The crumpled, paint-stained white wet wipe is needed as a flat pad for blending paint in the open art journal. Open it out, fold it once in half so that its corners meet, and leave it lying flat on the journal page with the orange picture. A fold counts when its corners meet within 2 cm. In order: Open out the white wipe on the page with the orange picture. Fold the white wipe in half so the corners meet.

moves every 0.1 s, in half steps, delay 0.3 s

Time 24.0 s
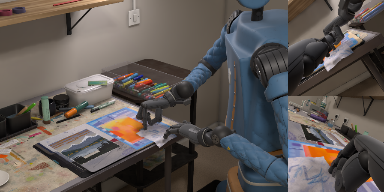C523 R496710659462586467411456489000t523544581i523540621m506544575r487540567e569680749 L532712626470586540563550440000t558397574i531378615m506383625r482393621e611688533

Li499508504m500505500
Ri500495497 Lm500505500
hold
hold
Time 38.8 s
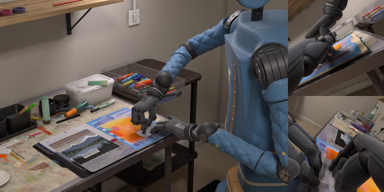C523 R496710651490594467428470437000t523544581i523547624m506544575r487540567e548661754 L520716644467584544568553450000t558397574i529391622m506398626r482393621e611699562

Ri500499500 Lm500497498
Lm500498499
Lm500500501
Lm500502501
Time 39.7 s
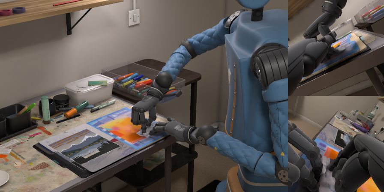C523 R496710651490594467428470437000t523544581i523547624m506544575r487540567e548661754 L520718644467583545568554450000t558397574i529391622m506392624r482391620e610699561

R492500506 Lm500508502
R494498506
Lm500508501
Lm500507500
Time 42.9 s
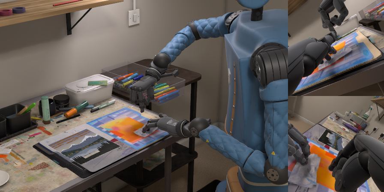C523 R494697672490594467428470437000t523544581i524548624m506544575r487540567e555643768 L513715646468585541572550452000t558397574i529391622m506395625r482393621e603700564

R516478542 L500504498
R512482534
R508486522
hold
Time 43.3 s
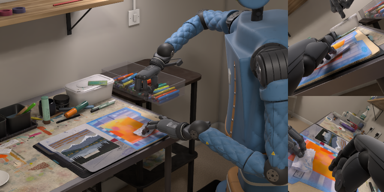C523 R499690687490594467428470438000t523544581i524548624m506544575r487540567e566633776 L513717646468585542572551453000t558397574i529391622m506393624r482392621e602701563

hold
hold
R502498498
hold
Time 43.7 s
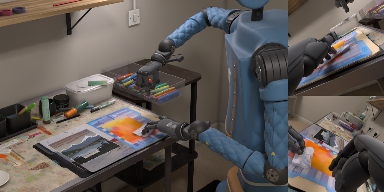C523 R500688691490594467428470437000t523544581i524548624m506544575r487540567e571629778 L513717646468585542572551453000t558397574i529391622m506393624r482392621e602701563

hold
R502498498
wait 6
L498502502
L492502504
R502498498 L486502508
L484502510498502498500
L480502512500504498500
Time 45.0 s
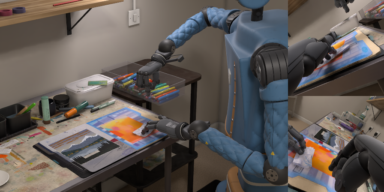C523 R500688691490594467428470437000t523544581i524548624m506544575r487540567e571629778 L512717647467585542572551452000t558397574i529391622m506393624r482392621e602701564

L476502514500504498500
L474502516
L474502516498504498500
L478502514
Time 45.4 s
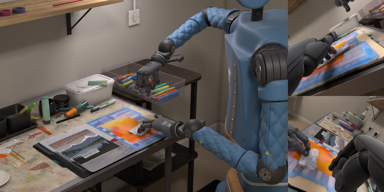C523 R500688691490594467428470437000t523544581i524548624m506544575r487540567e571630778 L508717650468585543571551451000t558397574i529391622m506393624r482392621e597701565

L480502512500502498500
L484502510500502498500
L488500506
L496492502
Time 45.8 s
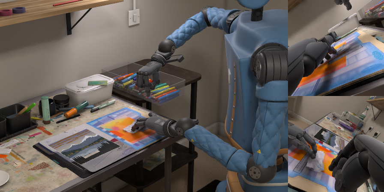C523 R500688691490594467428470437000t523544581i524548624m506544575r487540567e571629778 L502717653469585543570551450000t558397574i529391622m506393624r482392621e590701567

L504482502498500500500
L512474508496498500500
L522474514e506500514
L524480516498498502500e504500504
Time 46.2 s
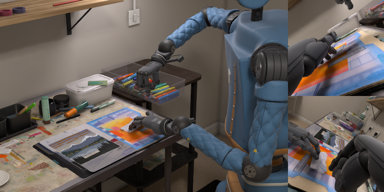C523 R500688691490594467428470437000t523544581i524548624m506544575r487540567e571629778 L500716654470585543570550449000t558397574i529391622m506394625r482393621e586701569

L520488514e504500504
L514492508e502502504
hold
hold
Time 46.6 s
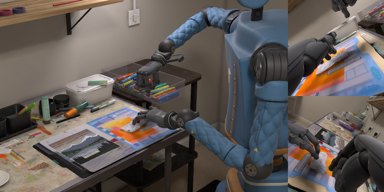C523 R500688691490594467428470437000t523544581i524548624m506544575r487540567e571629778 L503712657469586540570550449000t558397574i529391622m506394625r482393621e588701571

hold
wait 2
L504506504492494506500
L504512508484486512500
L506514510482484514500
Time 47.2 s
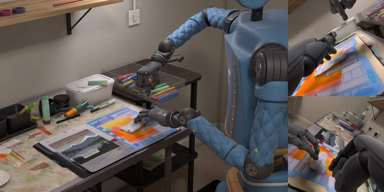C523 R500688691490594467428470437000t523544581i524548624m506544575r487540567e571630778 L505711658469586540570550449000t558397574i529391622m506394625r482393621e588701572

L506514508482486514500e530498540
L506516504488490510500e512498518
L502516502494494506500e502498506
L502512500496498504500e502500504
